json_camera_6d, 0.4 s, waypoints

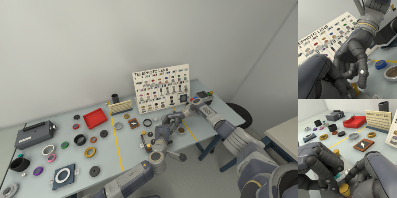R 109 186 709, -38 92 -9, -88 -33 33, 18, tips 15 24 124, 15 70 125, 6 43 74, -10 40 66, -22 39 60. L 101 193 700, 18 22 96, -13 97 -20, 0, tips 21 -44 80, 20 -35 119, 7 -44 75, -10 -40 66, -22 -39 60. Base. Camera 703, 0 -71 -71
{"right": {"position": [0.109, 0.186, 0.709], "rotation": [-0.276, -0.202, -0.940, -0.883, -0.332, 0.331], "gripper": 0.018, "thumb": [0.015, 0.024, 0.124], "index": [0.015, 0.070, 0.125], "middle": [0.006, 0.043, 0.074], "ring": [-0.010, 0.040, 0.066], "little": [-0.022, 0.039, 0.060]}, "left": {"position": [0.101, 0.193, 0.700], "rotation": [0.975, 0.086, -0.205, -0.127, 0.972, -0.199], "gripper": 0.000, "thumb": [0.021, -0.044, 0.080], "index": [0.020, -0.035, 0.119], "middle": [0.007, -0.044, 0.075], "ring": [-0.010, -0.040, 0.066], "little": [-0.022, -0.039, 0.060]}, "base": [0.000, 0.000, 0.000]}

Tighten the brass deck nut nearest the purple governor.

{"right": {"position": [0.110, 0.185, 0.714], "rotation": [-0.264, -0.205, -0.942, -0.887, -0.331, 0.321], "gripper": 0.018, "thumb": [0.015, 0.024, 0.124], "index": [0.015, 0.070, 0.125], "middle": [0.007, 0.044, 0.073], "ring": [-0.010, 0.040, 0.065], "little": [-0.021, 0.039, 0.060]}, "left": {"position": [0.098, 0.188, 0.709], "rotation": [0.978, 0.078, -0.193, -0.117, 0.972, -0.205], "gripper": 0.000, "thumb": [0.021, -0.044, 0.080], "index": [0.013, -0.068, 0.128], "middle": [0.006, -0.043, 0.075], "ring": [-0.010, -0.040, 0.066], "little": [-0.022, -0.039, 0.060]}, "base": [0.001, 0.000, 0.000]}
